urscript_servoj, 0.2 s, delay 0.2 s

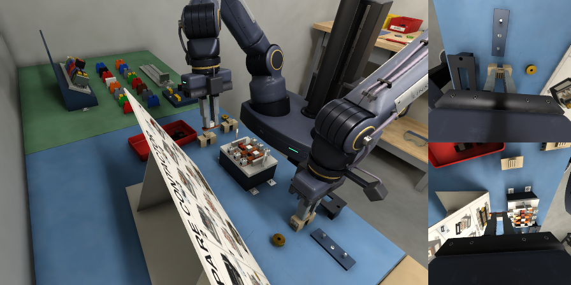R joints 3 34 38 89 -29 67 -37, 479 -37 144, 5 24 -97, -98 19 0, 13. L joints 6 25 6 104 -28 55 -82, 448 244 44, 0 0 -100, 99 -15 0, 17. Torso joints 463. Camera 834 342 479, -55 -56 -61, -74 67 5
servoj([0.0478, 0.5928, 0.6588, 1.5502, -0.5125, 1.1638, -0.6462]) # right
rq_move(225) # right
servoj([0.0984, 0.4342, 0.1095, 1.8094, -0.4887, 0.9573, -1.4257]) # left
rq_move(216) # left
set_torso([0.463])

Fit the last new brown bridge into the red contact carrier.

servoj([-0.0813, 0.5849, 0.6515, 1.7385, -0.5377, 1.0244, -0.4541]) # right
rq_move(234) # right
servoj([0.0988, 0.4350, 0.1089, 1.8109, -0.4900, 0.9524, -1.4251]) # left
rq_move(227) # left
